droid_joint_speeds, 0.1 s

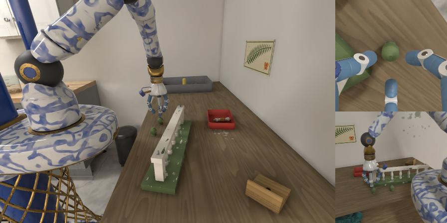R joints -12 47 44 112 -50 42 -17, 353 311 74, 0 0 -100, -25 97 0, 42, tips 0 -29 147, 25 15 147, -25 14 147. Torso joints 581. Base. Camera 448 -472 391, -6 92 -38, 100 4 -6

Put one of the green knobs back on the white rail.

[-0.16, 0.24, -0.26, -0.05, -0.23, -0.22, 0.14, 0.70, 0.000, 0.000, 0.000, 0.000, 0.000, 0.000, 0.000, 0.000, 0.000, 0.001, 0.000, 0.000, 0.00]
